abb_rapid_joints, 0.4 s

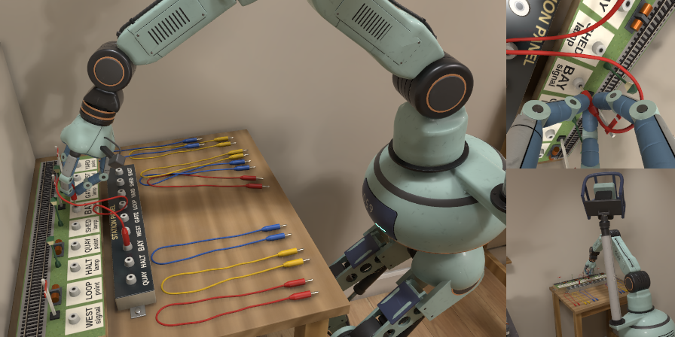R joints 6 35 78 10 32 -13, 672 -53 85, 43 3 -90, 90 -1 43, 6, tips 0 -10 145, 11 5 146, -10 5 146. Torso joints 193. Base. Camera 557 744 612, -24 -80 -55, -96 29 0
MoveAbsJ [6.0,35.4,77.6,9.9,31.5,-12.6], vmax, fine, tool0;
g_MoveTo 6.3;
Set_thumb [0.0,-10.2,145.0];
Set_index [10.9,5.1,145.5];
Set_middle [-10.0,5.0,145.6];
Set_torso [193.4];
Set_base [0.0,0.0,0.0];

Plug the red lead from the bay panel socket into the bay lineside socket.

MoveAbsJ [6.1,35.9,77.4,10.1,31.2,-12.9], vmax, fine, tool0;
g_MoveTo 0.0;
Set_thumb [0.0,-2.4,141.1];
Set_index [-1.4,-0.8,138.7];
Set_middle [2.9,-1.0,137.7];
Set_base [-0.1,0.3,0.0];
